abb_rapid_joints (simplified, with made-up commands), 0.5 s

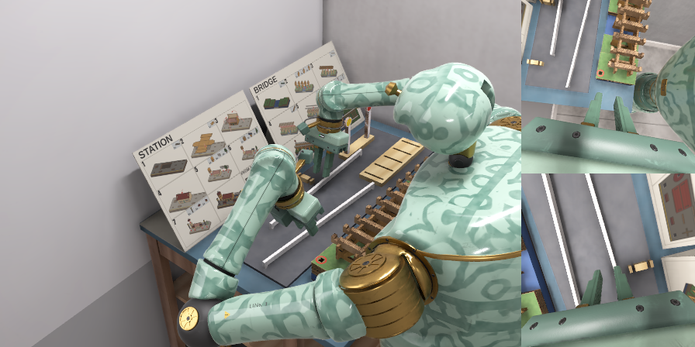R joints 88 47 -87 77 123 -91 -32, 572 -283 82, -1 25 -97, 100 -6 -3, 22. L joints 69 29 -45 131 135 -131 44, 359 60 233, -3 -42 -91, -100 8 -1, 22. Torso joints 275. Base. Camera -203 788 1037, 55 -59 -59, -75 -66 -5
T_ROB_R: MoveAbsJ [88.2,47.1,-87.4,76.6,123.3,-90.5,-32.3], v10, fine, tool0;
T_ROB_R: g_MoveTo 22.2;
T_ROB_L: MoveAbsJ [68.9,28.8,-44.9,131.4,134.8,-130.5,43.5], v10, fine, tool0;
T_ROB_L: g_MoveTo 22.3;
Set_torso [274.9];
Set_base [0.0,0.0,0.0];

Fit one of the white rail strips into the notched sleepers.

T_ROB_R: MoveAbsJ [85.0,44.8,-85.8,70.5,121.7,-88.5,-41.3], v60, fine, tool0;
T_ROB_L: MoveAbsJ [68.9,28.8,-44.9,131.4,134.8,-130.5,43.4], v10, fine, tool0;
Set_base [0.0,-0.1,0.0];
